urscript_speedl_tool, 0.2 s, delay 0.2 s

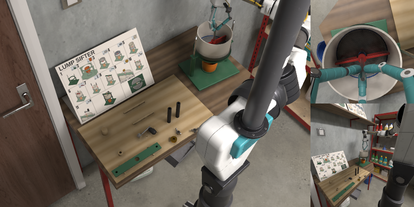R 282 1255 1342, 0 100 0, -98 0 20, 4, tips 0 -8 198, 8 5 199, -7 4 199. Base. Camera 1543, 0 81 59, 100 0 0

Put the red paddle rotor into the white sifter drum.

speedl(in_tool([0.000, -0.002, 0.021, -0.01, 0.00, 0.00]), a=5)
rq_move(242)
set_thumb([0.000, -0.005, 0.002])
set_index([-0.006, 0.006, 0.000])
set_middle([0.000, 0.000, 0.000])
set_base([0.000, 0.000, 0.00])
